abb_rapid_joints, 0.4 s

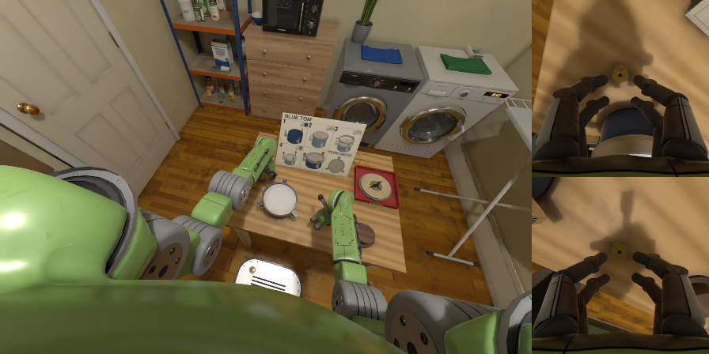R joints -4 -38 72 47 151 97 -150, 401 -172 806, 0 0 -100, 57 -82 0, 34, tips 18 -25 147, 18 25 146, -18 25 147, -18 -25 146. L joints -6 15 47 11 25 -87 152, 571 147 808, 0 0 -100, 51 -86 0, 34, tips 19 25 147, 18 -25 147, -18 -24 146, -18 24 147. Torso joints 805. Base. Camera 99 17 1635, 49 13 -86, 26 -97 0
T_ROB_R: MoveAbsJ [-4.4,-37.7,72.5,46.6,150.7,97.1,-149.9], vmax, fine, tool0;
T_ROB_R: g_MoveTo 34.0;
T_ROB_R: Set_thumb [18.5,-25.1,146.6];
T_ROB_R: Set_index [18.4,25.0,146.5];
T_ROB_R: Set_middle [-18.4,24.9,146.9];
T_ROB_R: Set_ring [-18.4,-24.8,146.4];
T_ROB_L: MoveAbsJ [-6.0,15.0,47.3,11.1,25.2,-87.1,152.3], vmax, fine, tool0;
T_ROB_L: g_MoveTo 33.9;
T_ROB_L: Set_thumb [18.9,25.1,146.7];
T_ROB_L: Set_index [18.4,-24.8,146.7];
T_ROB_L: Set_middle [-18.4,-24.5,146.4];
T_ROB_L: Set_ring [-18.4,24.5,146.5];
Set_torso [804.7];
Set_base [0.0,0.0,0.0];

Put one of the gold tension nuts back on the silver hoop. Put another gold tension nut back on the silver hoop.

T_ROB_R: MoveAbsJ [-4.6,-37.6,73.8,43.5,151.3,95.4,-147.7], vmax, fine, tool0;
T_ROB_R: g_MoveTo 33.9;
T_ROB_R: Set_thumb [18.4,-24.4,146.0];
T_ROB_R: Set_index [18.4,24.7,147.1];
T_ROB_R: Set_middle [-18.4,24.6,147.0];
T_ROB_R: Set_ring [-18.4,-25.4,147.1];
T_ROB_L: MoveAbsJ [-5.5,14.2,46.3,13.9,26.1,-88.1,146.9], vmax, fine, tool0;
T_ROB_L: g_MoveTo 34.1;
T_ROB_L: Set_index [18.4,-25.2,146.8];
T_ROB_L: Set_middle [-18.4,-24.8,146.5];
T_ROB_L: Set_ring [-18.4,24.8,146.6];
Set_torso [801.7];
Set_base [-0.1,0.1,0.0];
